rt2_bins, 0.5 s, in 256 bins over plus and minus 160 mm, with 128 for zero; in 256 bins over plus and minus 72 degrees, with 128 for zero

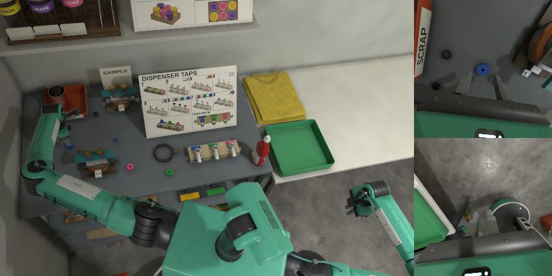R 452 -477 168, -1 0 -100, -95 -30 0, 17. L 426 809 67, 0 -2 -100, -72 -70 1, 48. Base. Camera -205 86 1453, 53 6 -85, 28 -96 10

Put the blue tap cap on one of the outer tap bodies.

0 128 128 128 128 128 128 216 129 127 123 128 128 128 144 128 128 128
